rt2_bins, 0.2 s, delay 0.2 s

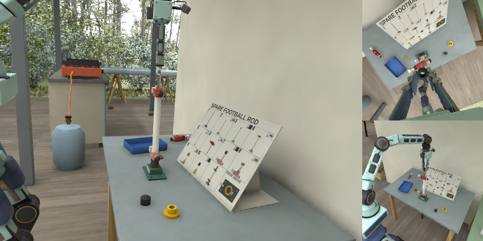R 591 -141 437, 0 0 -100, -24 -97 0, 28. Base. Camera 312 -1082 453, 36 90 -23, 93 -35 7

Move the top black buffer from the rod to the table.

0 128 128 128 128 128 128 223 128 128 128
